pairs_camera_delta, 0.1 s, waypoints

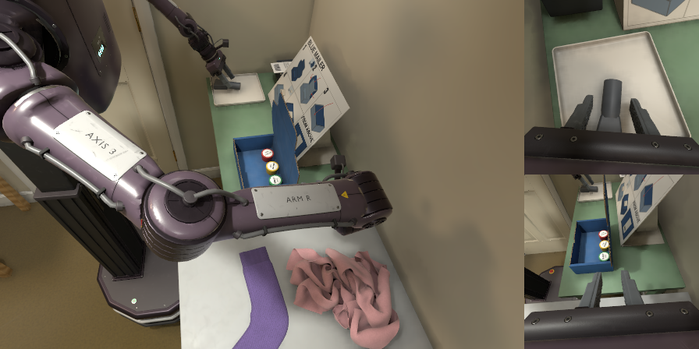R 125 29 758, -19 -21 96, 98 -13 16, 28. L -140 -412 1324, 53 57 63, -12 79 -61, 55. Base. Camera 855, 5 -60 -80

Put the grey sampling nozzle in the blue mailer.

R: position x=+0 y=+0 z=+0 rotation rx=+0.3 ry=+0.1 rz=-0.1 | L: position x=+8 y=+11 z=+11 rotation rx=+0.1 ry=-0.5 rz=-0.8 | base forward=+0 left=+0 turn_left=+0.0
